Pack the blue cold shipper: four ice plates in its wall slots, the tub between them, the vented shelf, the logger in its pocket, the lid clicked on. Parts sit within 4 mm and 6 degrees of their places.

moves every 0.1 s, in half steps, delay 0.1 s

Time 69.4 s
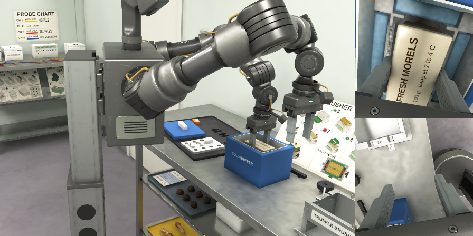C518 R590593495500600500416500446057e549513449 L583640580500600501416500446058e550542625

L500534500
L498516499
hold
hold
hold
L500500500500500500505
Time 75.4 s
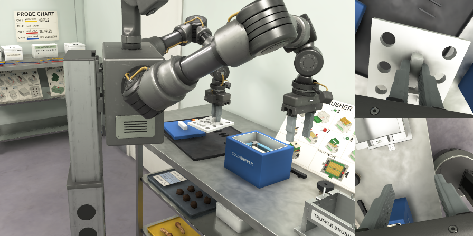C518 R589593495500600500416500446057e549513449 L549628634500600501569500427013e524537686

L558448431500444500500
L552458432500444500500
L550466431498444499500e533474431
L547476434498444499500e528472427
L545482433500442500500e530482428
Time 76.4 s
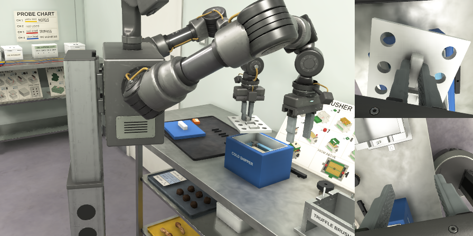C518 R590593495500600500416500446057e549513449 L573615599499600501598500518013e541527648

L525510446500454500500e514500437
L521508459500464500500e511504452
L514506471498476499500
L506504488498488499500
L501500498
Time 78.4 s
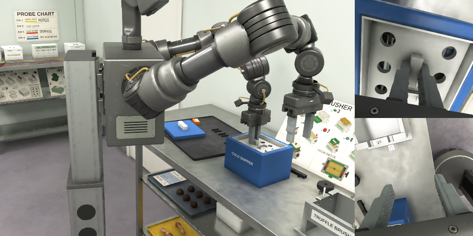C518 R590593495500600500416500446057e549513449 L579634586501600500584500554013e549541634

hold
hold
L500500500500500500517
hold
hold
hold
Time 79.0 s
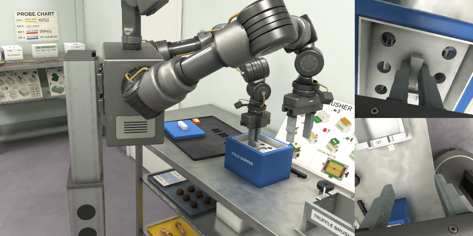C518 R590593495500600500416500446057e549513449 L579636586500600500584500554020e550542634

hold
hold
L499496502
L499478502
L499456502e490464502
L499428511500504500503e481444511
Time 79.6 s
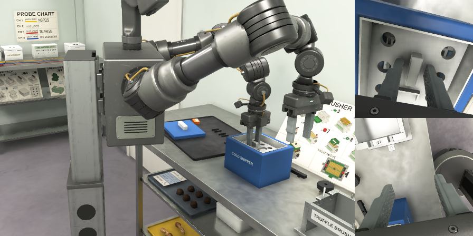C518 R590593495500600500416500446057e549513449 L579635586500600500584500554030e549541634

L494416529500512500509e475438528
L488438568500528500500e469448561
L482476605500542500513e467470587
L483498626499548502500e463484600
L482506628499550502508e458490596
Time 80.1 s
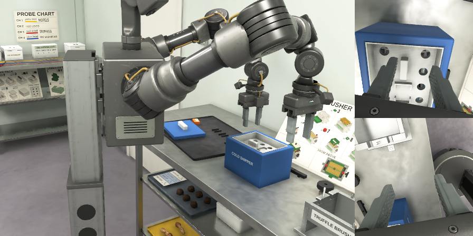C518 R589593494500600500416500446057e549513449 L577620596501600500591499541045e543528646

L480506624502550501500e455492589
L479506622503550499506e452494586
L475506620500548500500e449496584
L470510621500550500504e444504584
L465514621500550500500e441520586
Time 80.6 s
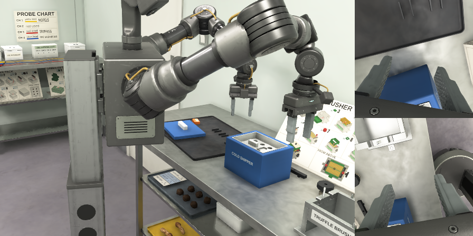C518 R590593494500600500416500446057e549513449 L572621632500600499600500492061e530526671

L462516620502550501503e438526583
L456518619502550501500e432532582
L451518614501550498500e425530577
L446520612501550498500
L440520609502550501500
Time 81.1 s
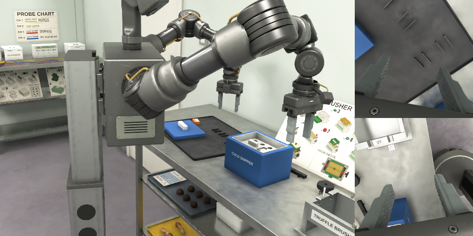C518 R590593495500600500416500446057e549513449 L562626664500600499586499449068e513533694

L438524605502548501500
L435526606500548500503e414540555
L434524603500548500500
L430526603502548501500
L432532603503546499500
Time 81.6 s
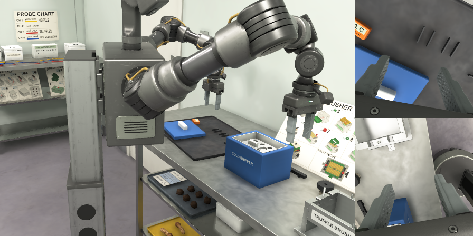C518 R590593495500600500416500446057e549513449 L545632693500600499556499417071e491541709

L437540594501544498500e426544527
L450554578500538500500e444550521
L462568557502528501500e469552513
L480566530502514501500e489546508
L493550510e498534504
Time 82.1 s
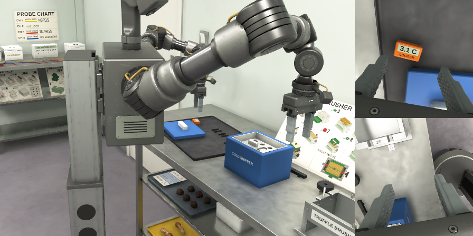C518 R589593495500600500416500446057e549513449 L530645715500600499523499403071e474553716

L500526500e502516501
hold
hold
hold
L501516498500502500497
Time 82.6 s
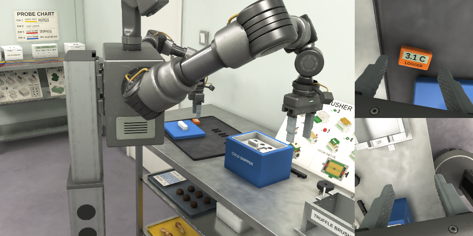C518 R590593494500600500416500446057e549514449 L530652716500600500521500402071e474558716

L502532496500502500496
L499538497
L500534500500500500496e504526502
L500522500e502520501
L498508499501498498497
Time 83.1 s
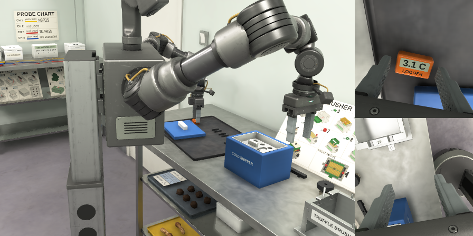C518 R590593495500600500416500446057e549513449 L530659716500600500520500402063e476561716

hold
L500498500500500500496
hold
L500500500500500500496
hold
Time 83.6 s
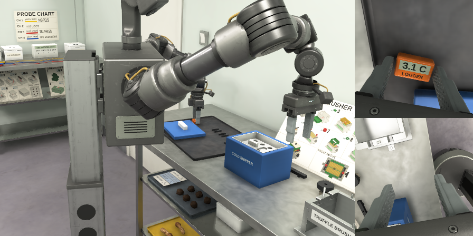C518 R589593495500600500416500446057e549513449 L530660716500600500521500402056e476562716

L498500499500500500496
hold
L500500500500500500496
hold
hold
hold
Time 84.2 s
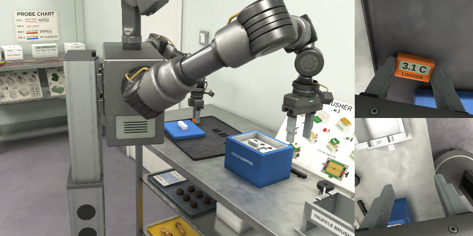C518 R590593495500600500416500446057e549513449 L530660716500600500521500402049e476562716

L500478500
L500454500
L502424496
L505402491
L519402467500498500500
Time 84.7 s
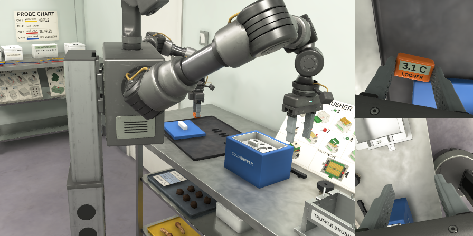C518 R590593495500600500416500446057e549513449 L530648716501600500521500402049e473560716

L536416438499496502500e535446489
L551436412499494502500e562438480
L560452400499492502500e574440473
L562462395499492502500e581454469
L561462397500492500500e584458462
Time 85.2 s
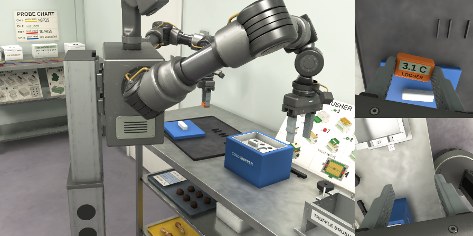C518 R590593494500600500416500446057e549513449 L541630696500600500526500403049e483547713

L560464396500492500500e581450456
L558466395498492499500e581448447
L556468394498492499500e578458443
L557472392498492499500e578466439
L554476388500492500500e580476435
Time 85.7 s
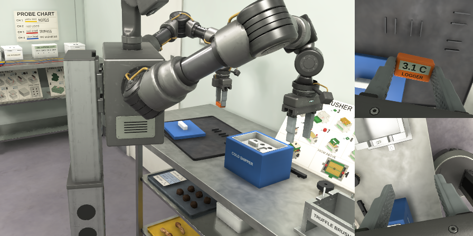C518 R590593495500600500416500446057e549513449 L557621668500600500533500406049e505534700

L551480387500492500500e578482430
L548484388500492500500e574486425
L547486385498492499500e570478414
L544490383498492499500e562472408
L541494384498492499500e560482405
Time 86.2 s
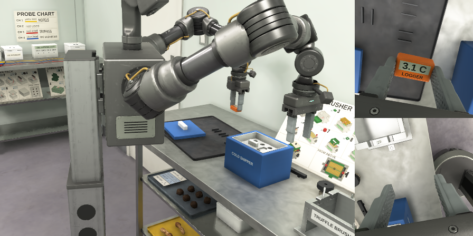C518 R590593495500600500416500446057e549513449 L570616638500600500540500408049e525528679

L540496381500492500500e558494404
L538498380500492500500e556504403
L535502381500492500500e548506401
L535504383498492499500
L533508382498492499500
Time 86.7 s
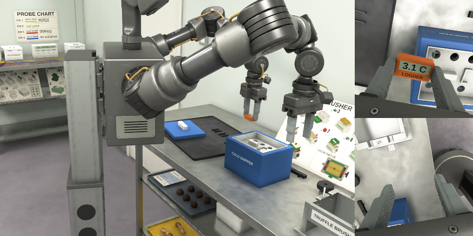C518 R590593495500600500416500446057e549513449 L580616606500600500547501412049e540527652

L530508383501492498500
L528508387501492498500
L526508396498492499500
L520506420498494499500
L513504448
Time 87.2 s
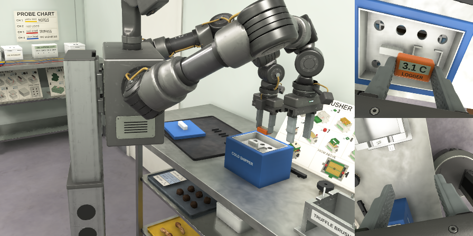C518 R590593494500600500416500446057e549513449 L587618576500600500553500415049e547532624

L507502477
hold
hold
L499500502500498500500
hold
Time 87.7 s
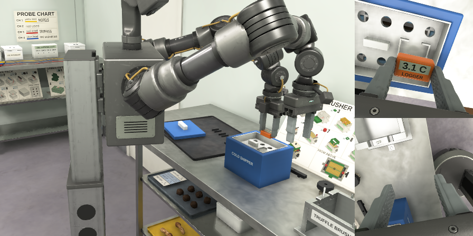C518 R590593495500600500416500446057e549513449 L588619571500600500554500416049e548533616

hold
L500508500495500502500
L500520500488500505500
L501534503479500510500
L501544503474500512500
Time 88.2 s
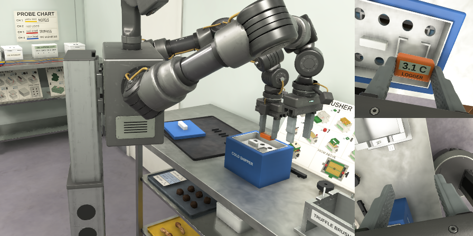C518 R589593494500600500416500446057e549513449 L588621571498600496555498416049e548536618

L500540500476500512500
L500530500482500509500
L500522500489500504500
L498520499
L500512504
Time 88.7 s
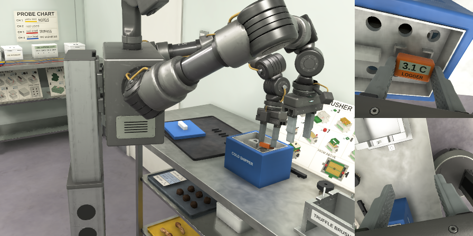C518 R590593495500600500416500446057e549513449 L589630571490597479555488417049e551546628

L502506510503500499500
L502506510514500494500
L499510502527500487500
L497512496530500484500e497478440
L498510495526500488500
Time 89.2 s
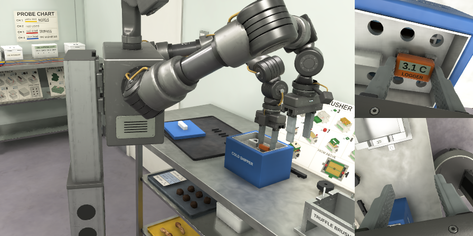C518 R589593495500600500416500446057e549513449 L588633573496599491554494416049e551545624

L499506497515500492500
L500502500
L499500502500500500500
hold
L500500500500500500510
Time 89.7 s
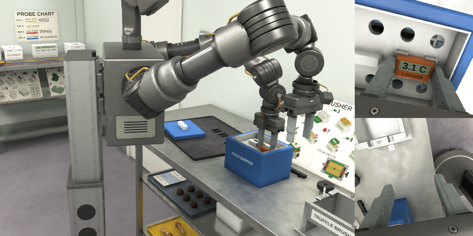C518 R590593495500600500416500446057e549513449 L588634572500600500554500416049e550543616

L501500498500500500507
hold
hold
L497496501
L498478499
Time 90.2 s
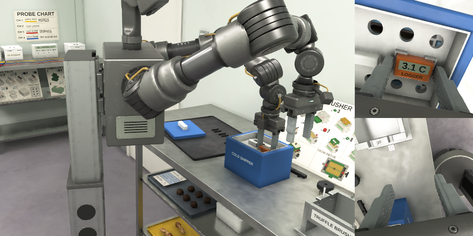C518 R590593494500600500416500446057e549513449 L589634572500600500554500416056e550543616

L498454504
L495432522500492500500
L491426549500482500497
L483452586500470500500e484456580
L478486614499462502500e482470603
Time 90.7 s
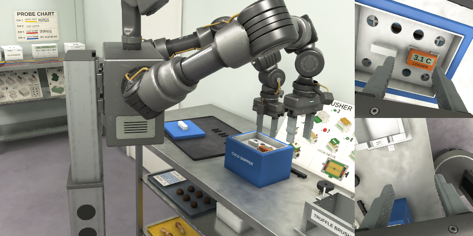C518 R590593494500600500416500446057e549513449 L587620578501600500562499421053e548535622

L475506629499456502500e479488617
L473510630500456500500
L464510625502456501500
L455510621501458503497
L444512615499460502500
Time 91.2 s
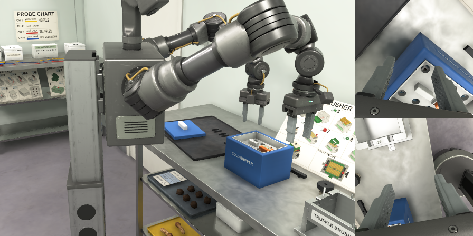C518 R590593495500600500416500446057e549513449 L580622612500600500587500451053e542532653

L435514611500460500500e442508610
L424516605502462501500e435506602
L419514598502464501500e430508594
L413514593500466500500e421514594
L407516590500468500500e415516589
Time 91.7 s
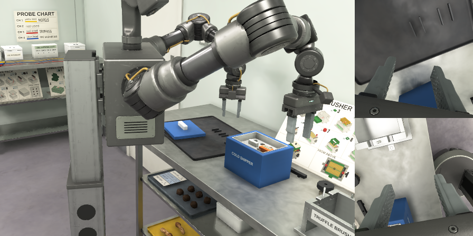C518 R590593495500600500416500446057e549513449 L563625638500600500598500481050e526535681

L403518585501470503500
L402518583501470503500
L401518580500470500500
L399516579500470500500
L398518578499472502500
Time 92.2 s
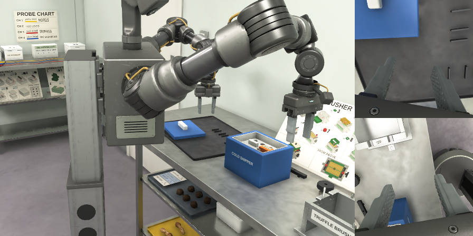C518 R590593495500600500416500446057e549513449 L538630661501600500599499510050e501541704

L400522577501472503500
L410536571502474501500
L428550558502478501500
L455552536
L481546515502494501500e482518504
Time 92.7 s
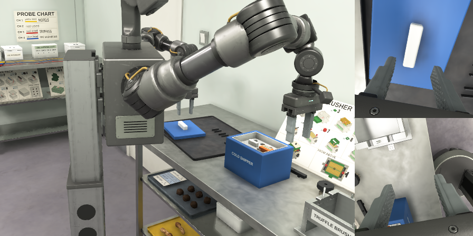C518 R589593495500600500416500446057e549513449 L512640681500600500594500535050e469554716

L498528504e504504500
L503508499500500500500e505498498
hold
hold
L500514500500500500497
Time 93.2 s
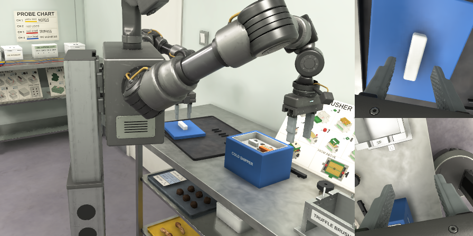C518 R590593494500600500416500446057e549513449 L512645682500600500593500536050e467556717

L502528501500500500489
L502538501
L503538499500500500487
L498536499
L497530501
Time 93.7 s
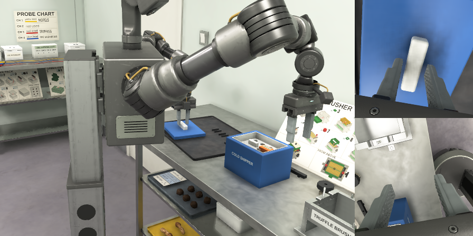C518 R590593495500600500416500446057e549513449 L512652682499600500593500536032e470559717

L500516500
L500504500
hold
L500500500500500500468
hold
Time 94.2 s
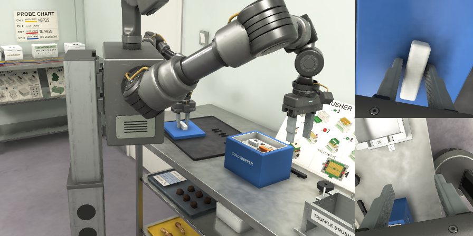C518 R590593495500600500416500446057e549513449 L512656682500600500593500536032e471560717

hold
hold
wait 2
L500478500
L502452496
L516424486
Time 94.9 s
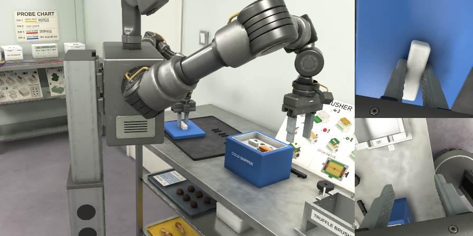C518 R590593495500600500416500446057e549513449 L512655682499600500593501536021e470560717

L534408472500498500500
L563414451
L585434433500496500500
L598446426500496500500e620432453
L599448424500496500500e613422441
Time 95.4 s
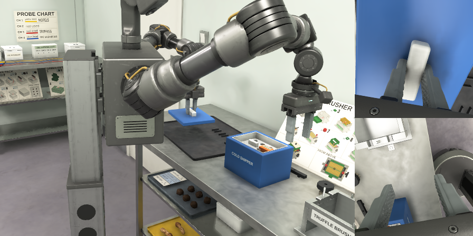C518 R589593495500600500416500446057e549513449 L521636674500600500593500537021e483548713

L597448424500496500500e606428433
L593450424498496499500e593446431
L590452420499496497500e585456429
L590456415501494498500e584462422
L586460409500494500500e584470415
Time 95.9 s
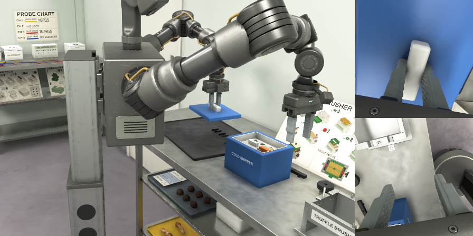C518 R589593495500600500416500446057e549513449 L549621652500600500591500542021e511532695

L584466401498494499500e577476409
L575472397499494497500e571478404
L566478392501494498500e564474396
L558482386500494500500e558474386
L553490381500494500500e553486386
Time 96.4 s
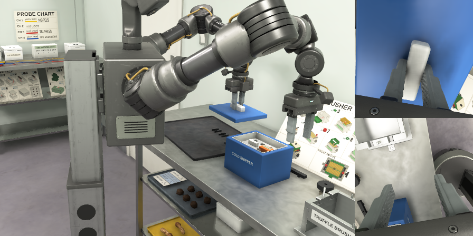C518 R590593495500600500416500446057e549513449 L569613625500600500588500547021e531525669

L546498378498494499500e547500389
L538502376499494497500
L529506380499494497500
L521510392500494500500
L515510413500496500500
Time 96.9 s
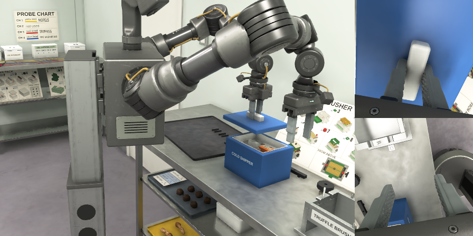C518 R590593494500600500416500446057e549513449 L581613593500600500585500552021e543525639

L511506443
L505502473498498499500
hold
hold
hold
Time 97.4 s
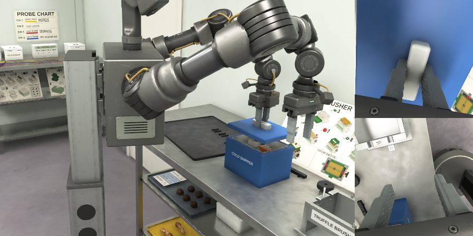C518 R590593494500600500416500446057e549513449 L583615579500600500584500554021e546528626

hold
hold
L499514502
L498530504
L498538504
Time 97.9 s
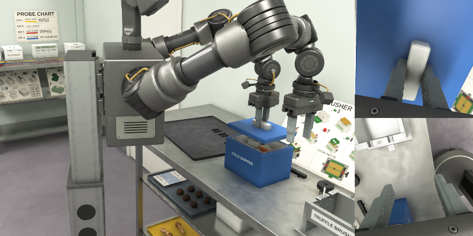C518 R590593494500600500416500446057e549513449 L583616579500600500584500554021e546529626

L499534502e507516499
L500524500
L498516499
L498514499
L500514500
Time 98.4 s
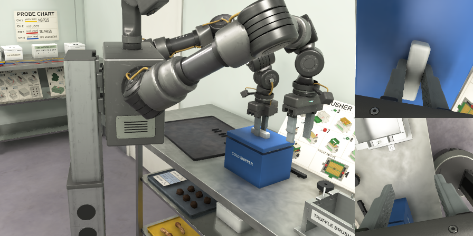C518 R590593494500600500416500446057e549513449 L583624580500600500584500554021e548533627

L499516497
L500522500
L500532500
L499536497
L499538497
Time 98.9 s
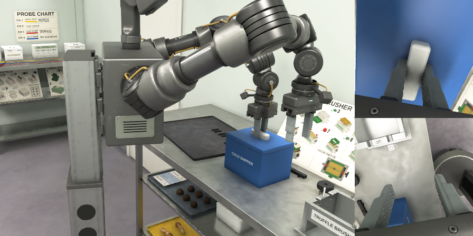C518 R589593494500600500416500446057e549513449 L583625580500600500584500554021e548535626

hold
hold
L499524497
L499510497
L499500497
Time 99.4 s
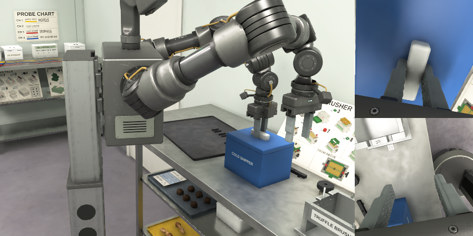C518 R589593495500600500416500446057e549513449 L583625580501600500584499555021e548535627

L499494497
L499492497
hold
hold
L499494497500502500519
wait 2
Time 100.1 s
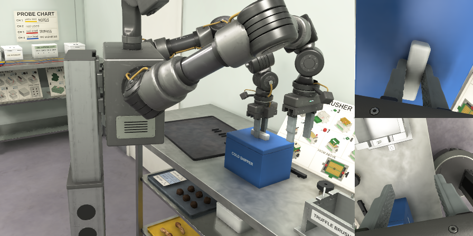C518 R590593495500600500416500446057e549513449 L583625580501600500584500554021e548534627

hold
L499496502
L501482503
L499462502
L497442501
